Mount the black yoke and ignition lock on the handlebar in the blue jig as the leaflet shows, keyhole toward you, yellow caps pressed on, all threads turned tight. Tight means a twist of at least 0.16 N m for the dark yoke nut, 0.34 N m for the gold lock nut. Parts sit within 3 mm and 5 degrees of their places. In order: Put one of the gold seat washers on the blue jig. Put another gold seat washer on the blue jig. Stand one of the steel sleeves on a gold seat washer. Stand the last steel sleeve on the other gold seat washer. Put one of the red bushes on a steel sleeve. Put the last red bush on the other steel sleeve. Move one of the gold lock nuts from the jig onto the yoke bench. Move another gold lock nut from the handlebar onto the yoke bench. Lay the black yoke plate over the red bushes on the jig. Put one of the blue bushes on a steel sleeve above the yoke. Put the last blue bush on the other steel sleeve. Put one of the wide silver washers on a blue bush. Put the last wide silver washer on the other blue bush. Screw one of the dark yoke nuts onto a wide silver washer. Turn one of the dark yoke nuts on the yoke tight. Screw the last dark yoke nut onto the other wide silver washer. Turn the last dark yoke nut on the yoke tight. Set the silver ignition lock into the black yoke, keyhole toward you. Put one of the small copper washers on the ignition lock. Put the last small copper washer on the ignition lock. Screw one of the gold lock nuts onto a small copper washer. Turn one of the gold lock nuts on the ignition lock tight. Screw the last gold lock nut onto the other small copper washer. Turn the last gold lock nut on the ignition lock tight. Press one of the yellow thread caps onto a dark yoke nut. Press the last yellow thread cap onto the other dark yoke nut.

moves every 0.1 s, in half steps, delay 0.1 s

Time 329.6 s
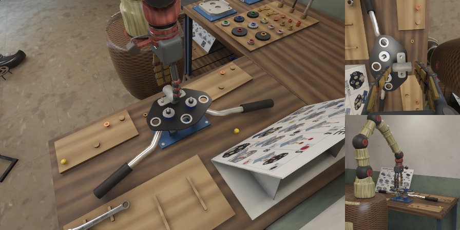C554 R493602351500600499453500588074e470462424

hold
hold
hold
hold
R512490517500504498460
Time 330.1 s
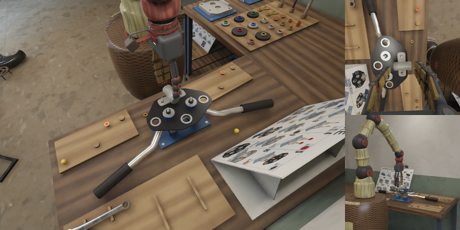C554 R493600351499600500453500588074e469462425

R529488532500508498500
R549502551500512500500
R560524564500514500500
R567536570500516500500
R569538571500516498500
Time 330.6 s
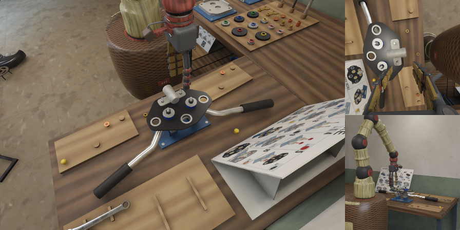C554 R504603362499600500461500592059e471461429

R569538573500516498500
R567538572502518499500
R565538572502518499500
R567538570501518496500
R567538572501516496500
